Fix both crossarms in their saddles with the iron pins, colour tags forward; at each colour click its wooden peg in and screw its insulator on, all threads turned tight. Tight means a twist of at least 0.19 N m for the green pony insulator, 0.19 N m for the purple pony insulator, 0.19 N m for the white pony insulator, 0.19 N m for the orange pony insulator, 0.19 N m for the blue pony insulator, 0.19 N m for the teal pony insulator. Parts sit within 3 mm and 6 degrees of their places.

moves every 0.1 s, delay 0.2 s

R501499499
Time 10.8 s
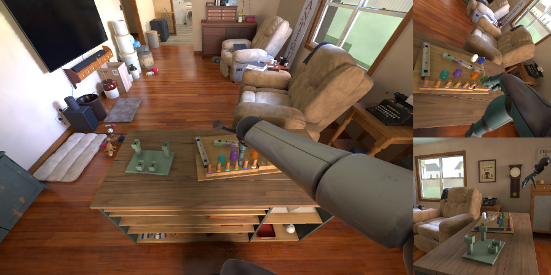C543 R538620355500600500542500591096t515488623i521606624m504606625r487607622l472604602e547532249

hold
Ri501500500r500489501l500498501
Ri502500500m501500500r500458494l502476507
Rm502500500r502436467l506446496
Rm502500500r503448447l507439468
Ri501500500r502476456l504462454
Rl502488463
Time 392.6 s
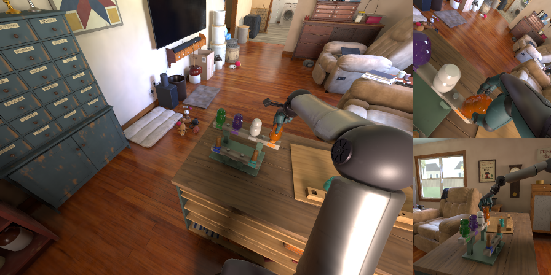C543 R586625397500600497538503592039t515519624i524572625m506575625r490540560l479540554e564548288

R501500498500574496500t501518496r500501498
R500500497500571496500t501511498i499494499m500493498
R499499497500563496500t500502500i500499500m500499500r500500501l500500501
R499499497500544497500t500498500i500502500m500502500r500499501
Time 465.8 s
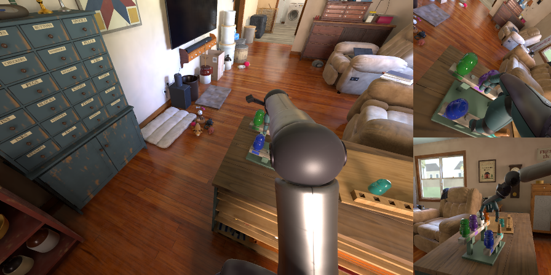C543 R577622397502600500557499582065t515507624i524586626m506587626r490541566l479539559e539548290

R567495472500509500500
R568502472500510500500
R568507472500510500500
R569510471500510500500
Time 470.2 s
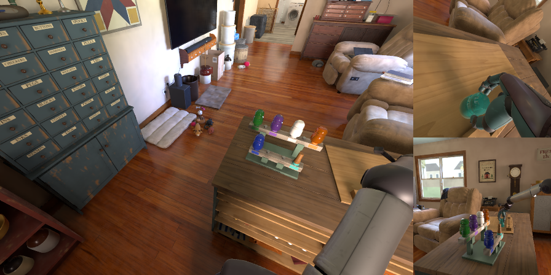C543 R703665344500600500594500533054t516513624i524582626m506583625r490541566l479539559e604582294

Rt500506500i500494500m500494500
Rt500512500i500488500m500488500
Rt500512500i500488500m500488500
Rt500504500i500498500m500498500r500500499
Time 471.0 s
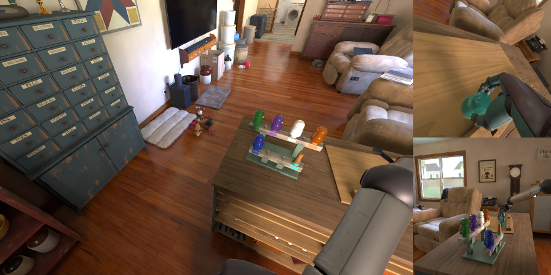C543 R703666345500600500594500533042t516519624i524576625m506576625r490541565l478539559e604582295

Rt504542483i498476494m499476492r499500497
Rt503541484r500500497l500500498
Rt503539485i498477494m500478493r500500497l500500498
Rt503536487i498481495m500480494l500500498
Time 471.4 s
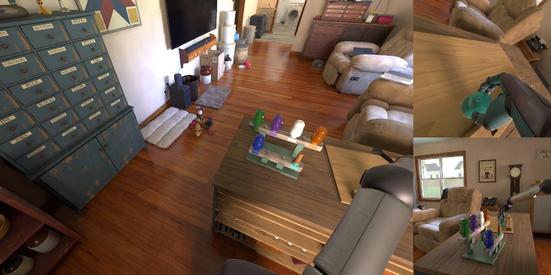C543 R703666345500600500594500533039t516521624i524575625m505576625r490541561l479540555e604582295

Rt502532489i498483496m500483495r500501497l500501498
R496491500500498500500t501527492i498486497m500486496l500501498
R491478502500496500500t501525493i498487497r500501498l500501498
R479467506500491500500t501524494i498488498m500487497r500501498
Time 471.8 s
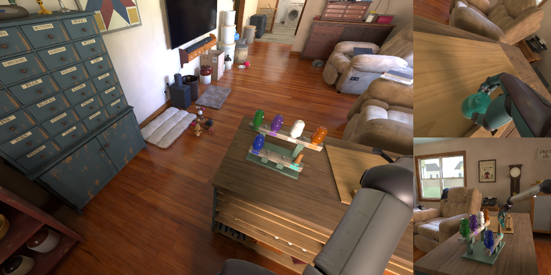C543 R703666345500600500594500533040t516520624i524575625m506576625r490541558l478540553e604582295

R464461511500484500500l500501499
R452462514500479500500t501525493i499487497m500486496r499501499
R446465516500476500500t502527492i499486497
R444469516500475500500t502529491i499485496m500484495
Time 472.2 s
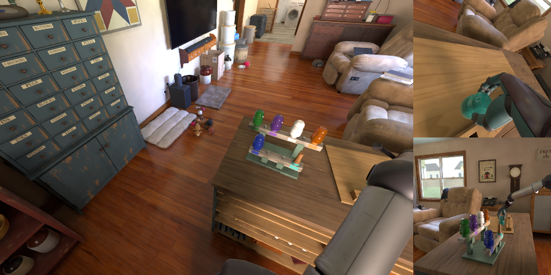C543 R696657347500600500590500544041t515520624i523575625m506576625r490542556l478542551e601575292

R443471517500475500500t502532490i498484496m500483494r500501500e483467478
R443473517500475501500e484471479
R443473517501475501500t502533490
R443474517500475501500
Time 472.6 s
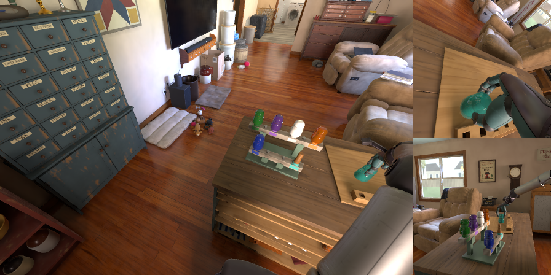C543 R678647353500600500574500567040t515520624i524574625m506575625r490543556l478542551e594561285

R444475516500475500500
R444475516500475500500t503532490m500484495
R444475517500475500500
R444475517500475501500t503531491i498485497
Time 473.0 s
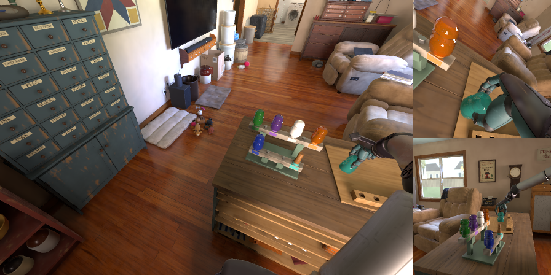C543 R659639359500600500552500585040t515520624i524574625m506575625r490543556l478542551e590553278

R444476517500475501500
R444477516501475501500
R444479516501475501500
R444481516500475500500t502530491m499485495
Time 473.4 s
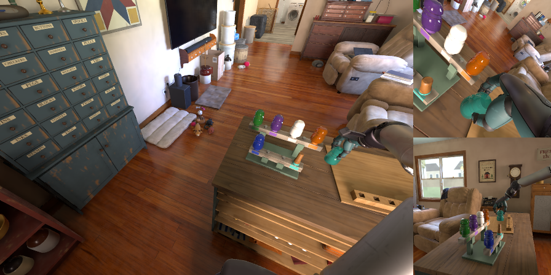C543 R641631365500600499526500597040t515520624i524574625m507575625r490543556l478542551e587548273

R444484516500476500500
R449490515500478500500
R457499512500481500500
R470505508500486501500
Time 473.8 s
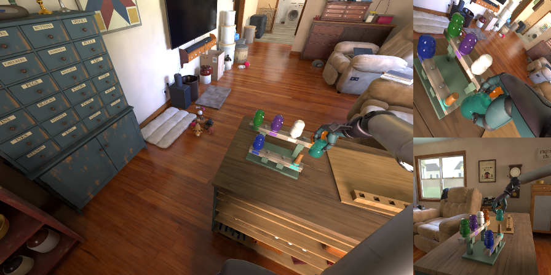C543 R623626371500600500498500600040t515520624i523574625m506575625r490543556l478542551e585546271

R483505504
hold
hold
hold
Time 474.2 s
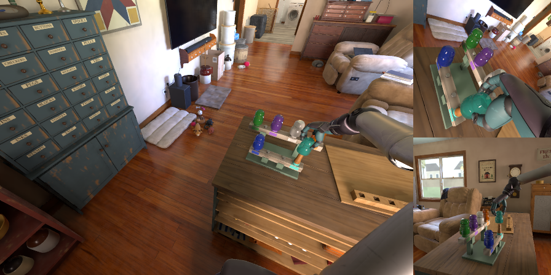C543 R613627374500600500483500599040t515520624i523574625m506575625r490543556l478542551e585547272

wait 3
R501499499
hold
hold
R500504498501500499500
R500509499
R499514499
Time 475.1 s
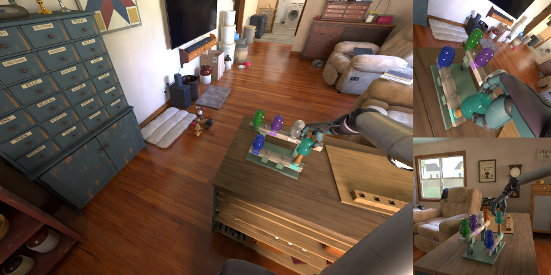C543 R613627374499600500483500599040t515520624i523574625m506575625r490543556l478542551e585547272

R500515499
R499516499
R500515499
R500514499
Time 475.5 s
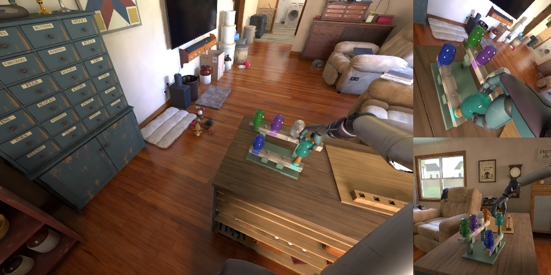C543 R613631374500600500483500599040t515520624i523574625m506575625r490543556l478542551e586548272

R500513499
R499511499
R499509499
hold
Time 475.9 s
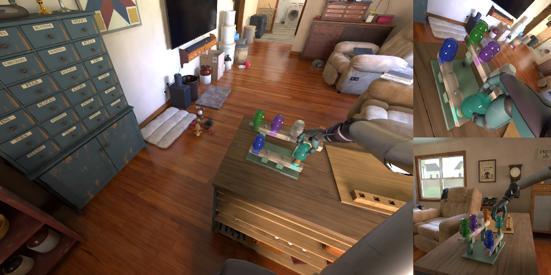C543 R614636374500600500483500599040t515520624i523574625m506575625r490543556l478542551e588549273

R500502499
hold
hold
R500499499500515500500
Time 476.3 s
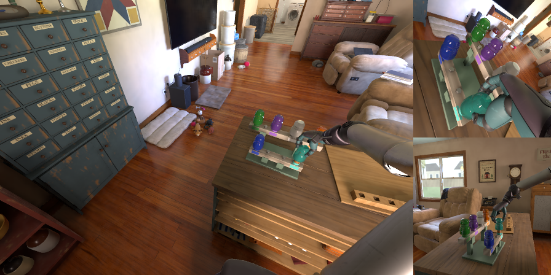C543 R613639374500600500483500599040t515520624i523574625m506575625r490543556l478542551e589550274

R499500499500530500500
R499500499500542500500t502529492i499486497m500485496
R499500499501546500500
R500500499501547500500t503528492i499487497m500486496
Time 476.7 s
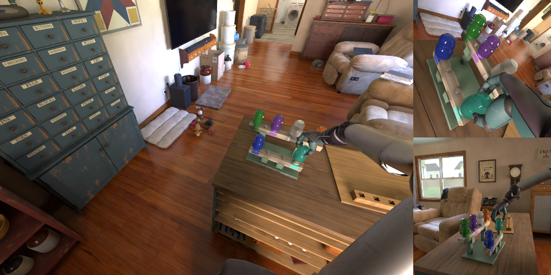C543 R613639374500600500496500600040t514520624i523574625m506575625r490543556l478542551e584548275

R500500499500547499500
R500500499500547499500t503527493
R500500498500548499500
R500500498500555500500
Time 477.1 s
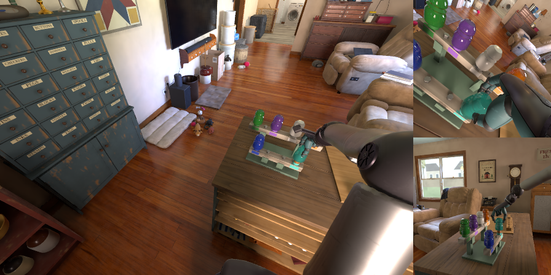C543 R613639374500600500546500589040t514520624i524574625m506576625r490543556l478542551e565544282

R501500498500563500500
R500499499500569499500
R500499499499573499500t504528492
R499499499499574499500
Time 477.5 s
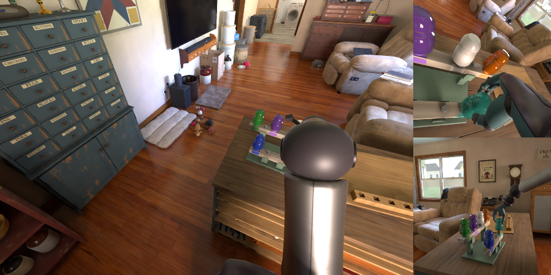C543 R614640374499600501588501548040t514519624i524574625m506575625r490543556l478542551e542551295

R499500499499574499500t503525494i498489498m500488497
R499501499499567500500t501510498i499495499m500495499
R499501498499557500500t500499500i500501500m500501500
R499501497499528501500t500497500i500502500m500503500
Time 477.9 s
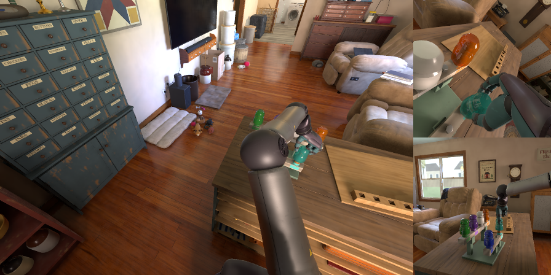C543 R614639374500600501595500468040t514519624i524574625m506575625r490543556l478542551e533570311

R499500497499495501500t500496500i500504500m500504500e495501500
R499500498499464501500t500497500i500503500
R500499498500443500500m500501500
R501499498500432500500t500498500i500499500m500498500r500499502l500499501
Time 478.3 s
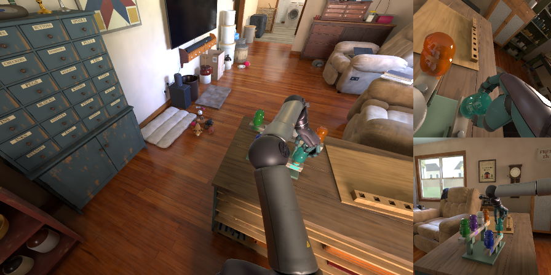C543 R613640374501600500574500432046t514517624i524577625m506579625r490543556l478542551e540580317

R500499497500428499500i500499500
R500500497500426499500r500500503l500500503
R499501498500427499500t501500500r500500504l500500503
R500500498500433499500t501501500l501499503
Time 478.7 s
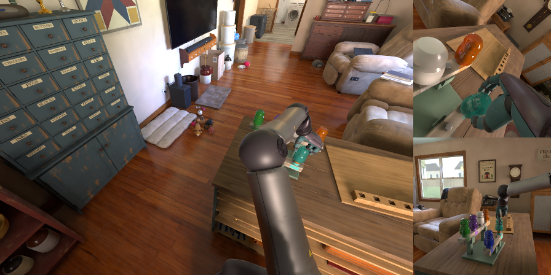C543 R614640374499600500600501494049t514514624i524578625m506579625r490542557l478541552e532565307

R500498499501441499500r500500503l500499503
R500496499502448499500r500500502l501498503
R500496499502452499500r500500502l501499503
R500496499502453499500
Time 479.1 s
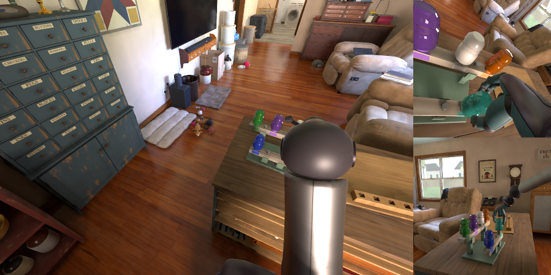C543 R614641374499600499576501565049t515514624i524578625m506578625r490542561l478540555e548548291

R501496499501454499500r500499501
R501496500501454500500t500505500i500495500r500498503l500500502
R501496500501453501500
R501496499502466501500t500505500i500495500
